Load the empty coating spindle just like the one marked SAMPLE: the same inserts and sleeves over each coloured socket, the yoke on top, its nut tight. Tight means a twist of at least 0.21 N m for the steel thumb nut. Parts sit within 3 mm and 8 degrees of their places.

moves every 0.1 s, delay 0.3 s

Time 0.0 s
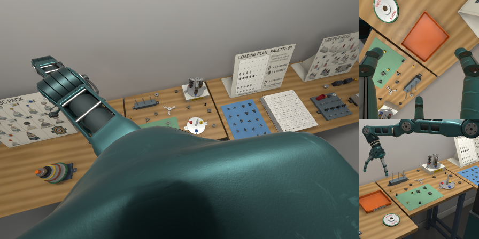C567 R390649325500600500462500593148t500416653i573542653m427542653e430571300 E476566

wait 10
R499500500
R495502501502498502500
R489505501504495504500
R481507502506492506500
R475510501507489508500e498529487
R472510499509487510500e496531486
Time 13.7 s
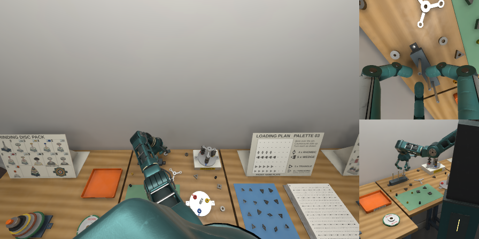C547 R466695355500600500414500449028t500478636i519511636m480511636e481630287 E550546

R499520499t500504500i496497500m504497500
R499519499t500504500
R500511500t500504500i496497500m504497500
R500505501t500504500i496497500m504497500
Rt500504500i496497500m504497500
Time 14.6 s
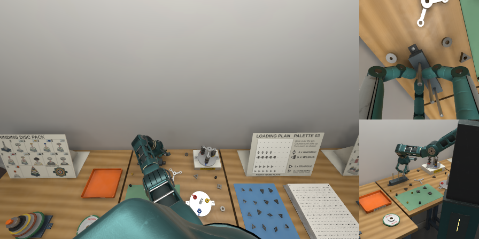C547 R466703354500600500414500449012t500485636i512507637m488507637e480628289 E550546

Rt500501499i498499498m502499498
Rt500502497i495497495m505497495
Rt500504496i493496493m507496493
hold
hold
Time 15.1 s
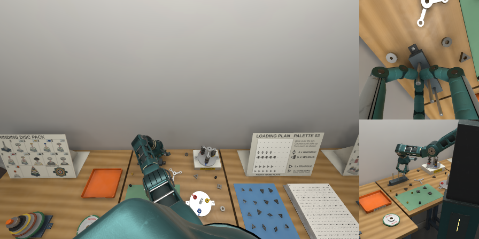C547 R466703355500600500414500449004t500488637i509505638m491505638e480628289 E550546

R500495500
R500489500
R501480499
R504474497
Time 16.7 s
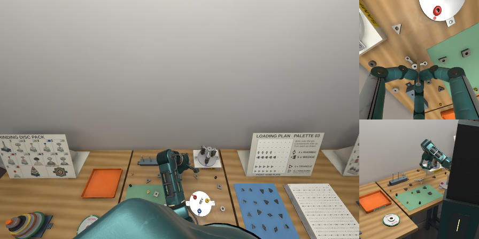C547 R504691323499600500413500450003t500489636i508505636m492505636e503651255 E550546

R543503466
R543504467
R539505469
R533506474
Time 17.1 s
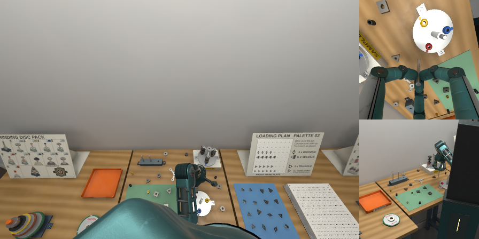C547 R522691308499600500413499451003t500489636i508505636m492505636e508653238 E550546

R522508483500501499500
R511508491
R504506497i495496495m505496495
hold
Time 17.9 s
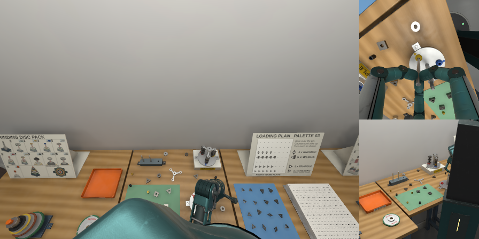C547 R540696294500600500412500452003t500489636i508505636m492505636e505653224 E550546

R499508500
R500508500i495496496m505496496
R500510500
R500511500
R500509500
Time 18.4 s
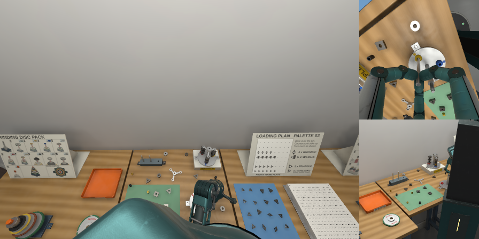C547 R539698294500600500412500452003t500489636i508505636m492505636e505653224 E550546

R500506500
hold
hold
hold
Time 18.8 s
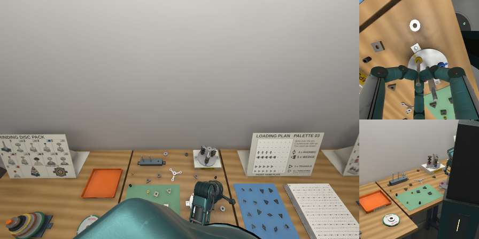C547 R539702294500600500412499452004t500489636i508505636m492505636e504652223 E550546

R500501500t500502499i497498498m503498498
Rt500501500i499500500m501500500
Rt500499500i501500500m499500500
Rt500498500i501501500m499501500
Rt500497499i502501499m498501499
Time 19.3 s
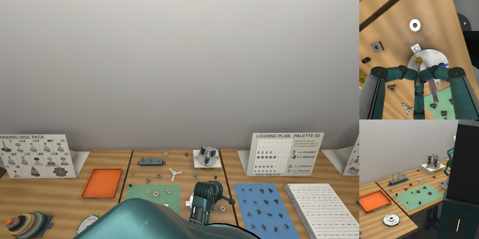C547 R539703294500600500412500452004t500489636i508505636m492505636e504652223 E550546

R500498499t500497500i503501500m497501500
R500489499t500492500i508505500m492505500
R498480501t500490501i510506501m490506501
R488473505500498500500
R475472509500496500500
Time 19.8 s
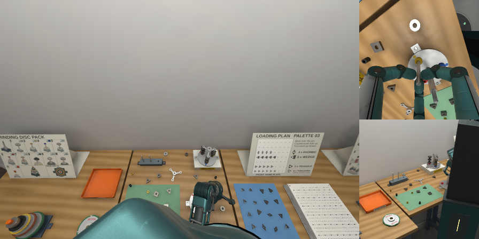C547 R539702294500600500412500452011t500485636i511506636m489507636e504652223 E550546

R461481513500495500500t500499500i502501500m498501500
R452494515500494500500
R449502516500494501500
R449505517500495501500
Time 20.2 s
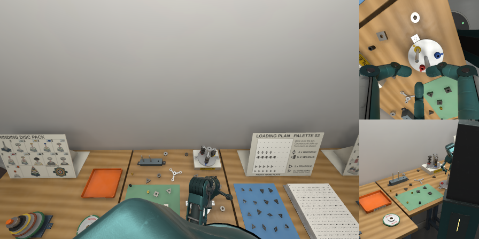C547 R532691297500600500414500449031t500475636i520512637m480512637e506653225 E550546

R449508517499495501500
R449510517499494501500
R449511517500494501500
R449513517500494501500
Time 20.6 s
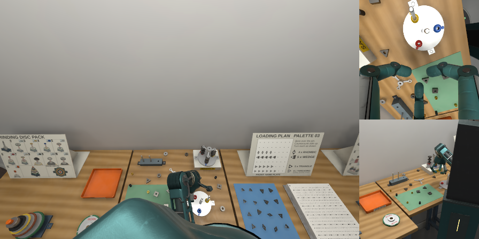C547 R510692304501600500418501442032t500475636i521512637m479512637e509653231 E550546

R450514516500495501500
R451515516500495501500
R451516516500494501500
R452518516500494501500
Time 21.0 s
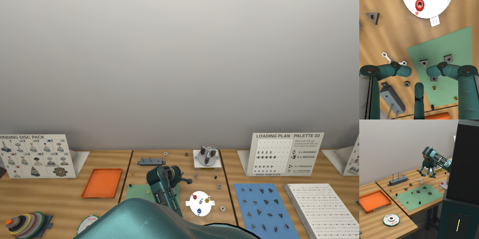C547 R489697312501600500424500435032t500475636i521512637m479512637e505653241 E550546

R453520515500494501500
R454522514501495501500
R460525513501495501500
R468526511500495501500
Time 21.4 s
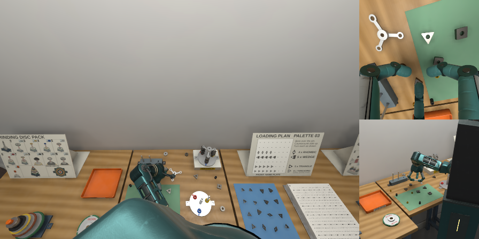C547 R468705319501600499429500429032t500475636i521512637m479512637e496651253 E550546

R481522506
R492516502501498501500
R499509500
R501502500500500500500
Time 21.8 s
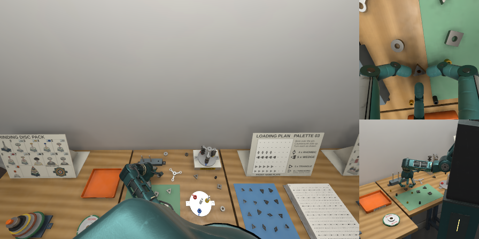C547 R452715325500600499435500424032t500475636i521512637m479512637e484645262 E550546

R501500500
hold
hold
R500507500t500504500i497498500m503499500
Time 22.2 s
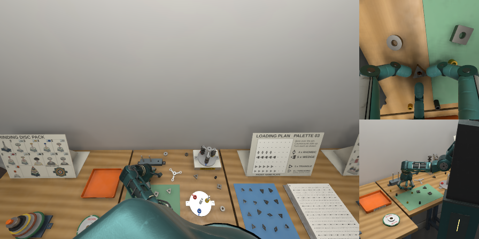C547 R451719325500600500435500424032t500475636i521512637m479512637e482644264 E550546

R500514499t500506500i495497500m504497500
R501511499
R500504500t500504500i495497500m505497500
R500502500t500503500i496498500m505497500
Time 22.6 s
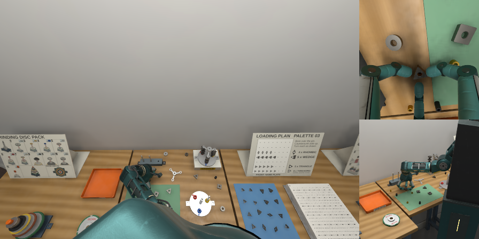C547 R451721325500600500435500424028t500478636i519511637m480511637e482644264 E550546

Rt500503500i496498500
Rt500499500i499500500m501500500
Rt500500499i497498498m502499498
Rt500503497i495497496m505497496
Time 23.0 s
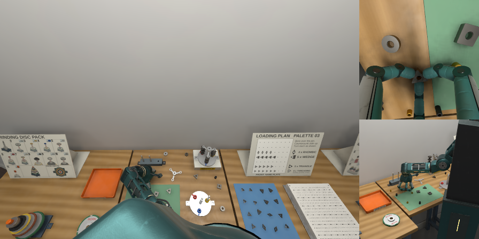C547 R451722325500600500435500424017t500483636i514508636m485508637e481643265 E550546

Rt500505497i494496495m507496495
Rt500504498i494497497m506496497
hold
hold
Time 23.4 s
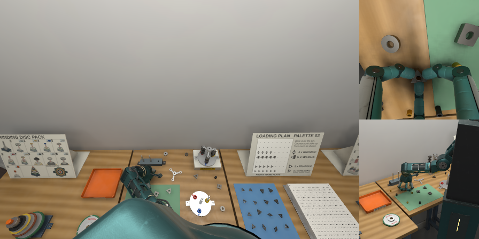C547 R451723325500600500435500424016t500483635i513508635m486508635e481643265 E550546

R501496500
R501490499
R505482498
R512475496
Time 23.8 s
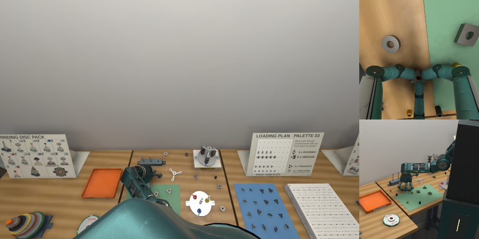C547 R451723325500600500435500424015t500483635i513508636m487508636e481643265 E550546

R525469492500501500500
R537468488500502500500
R545471486500502500500
R548476485500502500500
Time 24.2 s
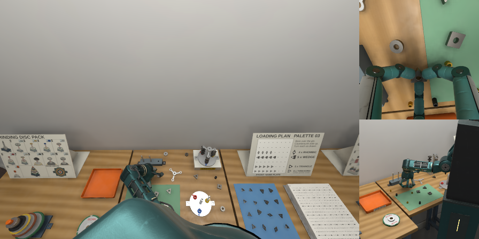C547 R455714323500600500435500424015t500483635i513507636m487508636e485646261 E550546

R550480484500502500500
R551482483499502499500
R551484483499502499500
R551486484500502499500
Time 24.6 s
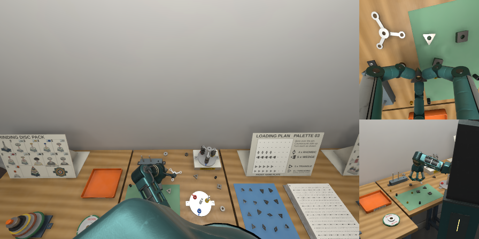C547 R474702317499600501433500426015t500483635i513507636m487508636e497651251 E550546

R552488483500502499500
R552489483500502500500
R552490483500502500500
R553491483500502499500
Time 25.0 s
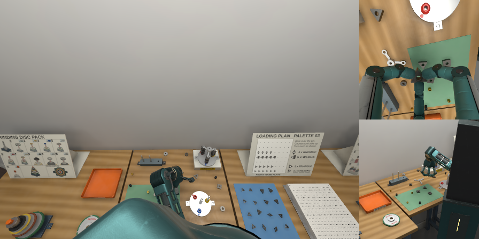C547 R496695309500600500431500428015t500483635i513507636m487508636e507653238 E550546

R553492483500502499500i495496496m505496496
R552494484500502499500
R547497485500502499500
R540500487
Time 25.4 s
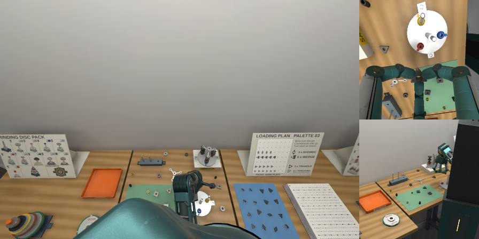C547 R518691301499600500429499430015t500483635i513507636m487508636e509653227 E550546

R527503492500501499500
R514506496i495496496m505496496
R505505498i495496496m505496496
Ri495496496m505496496
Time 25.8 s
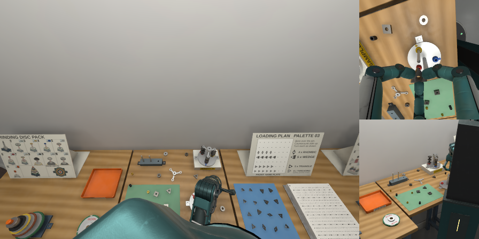C547 R537690295499600500427499432015t500483636i513507636m487508636e504652223 E550546

R500500500i495496496m505495496
Ri495496496m505495496
R500501501i495496496m505495496
R500507501i495495496m505495496
R500514500i495495496m505495496
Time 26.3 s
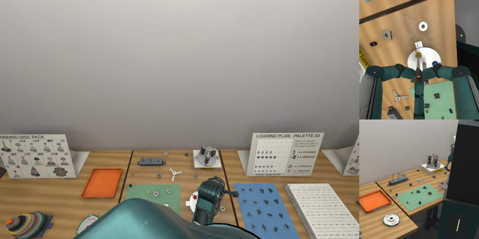C547 R539692294500600500427500432015t500483636i513507636m487508636e503652223 E550546

R500515500i495495496m505495496
R500513500i495495496m505495496
R500514500i495495496m505495496
R500518500i495495496m505495496
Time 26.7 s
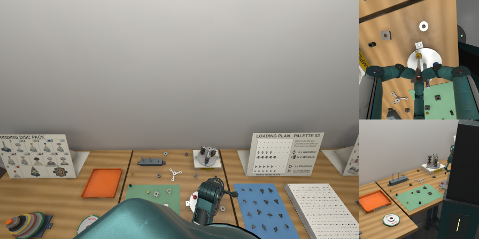C547 R539695294500600500427500432015t500483636i513507636m487508636e503652222 E550546

R500526500i495495496m505495496
R500532500i495495496m505495496
R500530500500497500500i495495496m505495496
R500522499500494500500i495495496m505495496
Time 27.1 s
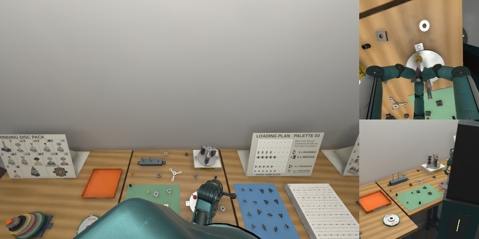C547 R539702294500600500427500432015t500483636i513507636m487508636e503652221 E550546

R500515499501493500500i495495496m505495496
R500509499501494499500i496495496m505495496
R500504500i496495496m505495496
R500501500500498500500i496495496m504495496
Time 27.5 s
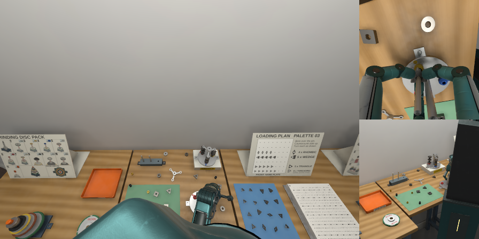C547 R539714294499600500430499429015t500483636i513507636m487508636e502652221 E550546

Ri496495496m504495496
Ri496495496m504495496
Rt500503499i497496497m503496497
R500500500t500501499i499499499m501499499
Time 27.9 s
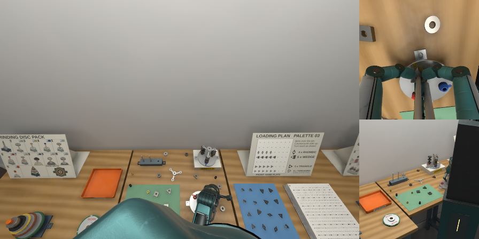C547 R539716294500600500434500425015t500483636i513507636m487508636e502652220 E550546

R500501500t500499500i501500500m499500500
Rt500498500i501501500
Rt500498500i502501500m499501500
Rt500497500i502501500m498501500
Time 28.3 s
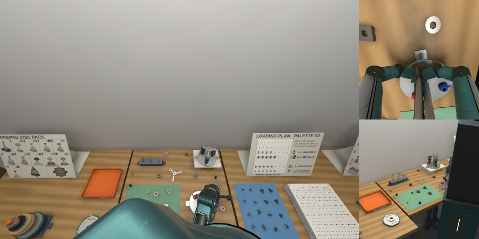C547 R539716294500600500434500425016t500483636i513508636m486508636e502652220 E550546

R500498500500501500500t500496500i505503500m495503500
R500495500500504500500
R500491500500507500500
R500486500
R500479500500502500500
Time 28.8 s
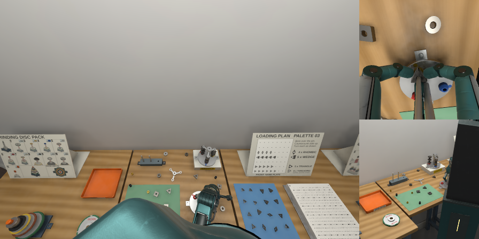C547 R539716294500600500434500425023t500479636i516509636m483510636e502652220 E550546

R500468500t500500501
R499458500
R490457502499501500500
R478463503499502500500
